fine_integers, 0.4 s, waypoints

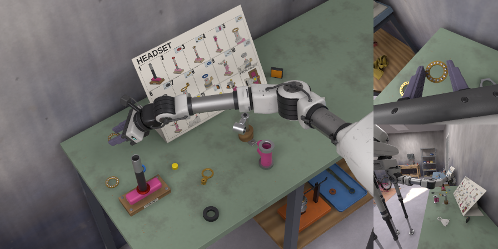R 938 378 104, 55 57 -61, 73 -69 1, 41. Base. Camera -180 723 1398, 59 -31 -75, -56 -83 -9
93759,37792,10390,-23431,-10108,-11479,4118,0,0,0

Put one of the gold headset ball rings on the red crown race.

84955,38871,18669,-18317,-15594,-8919,3151,-4,2,0
